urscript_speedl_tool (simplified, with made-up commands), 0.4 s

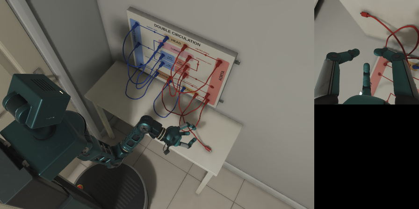R 146 1100 464, 83 47 29, -31 -4 95, 42, tips 0 -29 152, 26 15 153, -26 15 152. Base. Camera 1262, -2 87 50, 100 2 0

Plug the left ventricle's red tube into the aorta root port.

speedl(in_tool([0.021, -0.004, 0.034, 0.39, 0.43, -0.98]), a=5)
rq_move(182)
set_thumb([0.000, 0.000, 0.000])
set_index([0.000, 0.000, 0.000])
set_middle([0.000, 0.000, 0.000])
set_base([0.000, 0.000, 0.000])
